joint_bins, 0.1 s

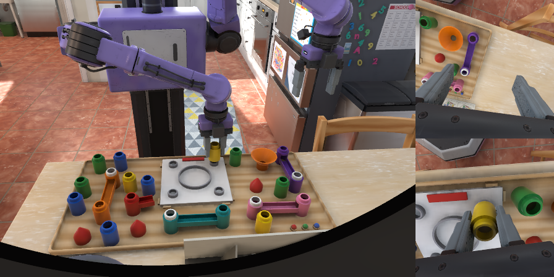R joints 105 -11 67 85 86 79 -113, 377 146 808, 0 1 -100, 0 100 1, 37. L joints 158 -15 -41 110 50 -77 -27, 415 415 1011, 0 0 -100, 0 100 0, 94. Torso joints 663. Base. Camera 1100 -37 1349, -81 18 -55, 20 98 2

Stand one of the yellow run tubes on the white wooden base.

126 127 127 127 127 126 129 0 128 128 128 128 128 128 128 255 128 128 128 128
